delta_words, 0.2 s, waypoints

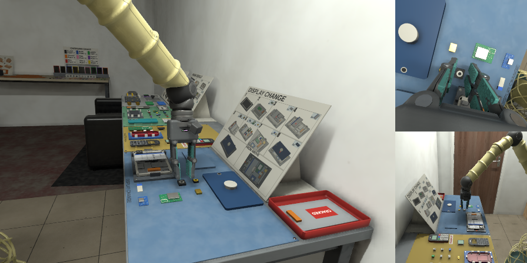R -25 308 623, 7 97 -24, -95 0 -30, 27. Base. Camera 354, 2 29 96, 100 -5 0

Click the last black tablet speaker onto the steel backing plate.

R left 1 down 6 tipaway 0 B500500500
